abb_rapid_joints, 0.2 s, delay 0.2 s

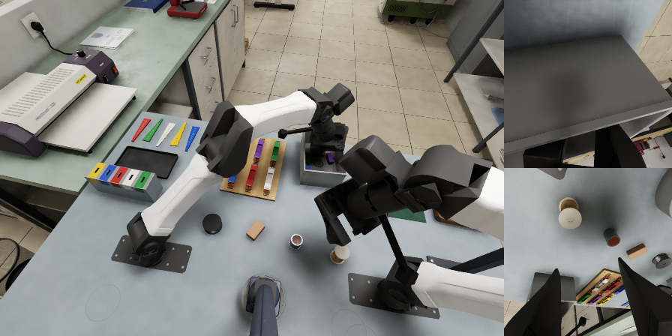R joints 57 -34 125 68 90 17, 140 -154 135, 19 29 -94, -65 76 10, 75. L joints 47 56 45 49 83 -54, 472 -125 38, 25 -45 -86, 93 -14 34, 29. Camera -87 12 636, 59 10 -80, 16 -99 0
T_ROB_R: MoveAbsJ [56.9,-33.7,125.2,68.2,90.2,17.4], vmax, fine, tool0;
T_ROB_R: g_MoveTo 75.0;
T_ROB_L: MoveAbsJ [47.3,56.1,44.6,49.4,83.0,-53.6], vmax, fine, tool0;
T_ROB_L: g_MoveTo 28.5;

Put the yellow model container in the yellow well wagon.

T_ROB_L: MoveAbsJ [47.3,56.5,43.8,49.8,82.8,-53.6], vmax, fine, tool0;
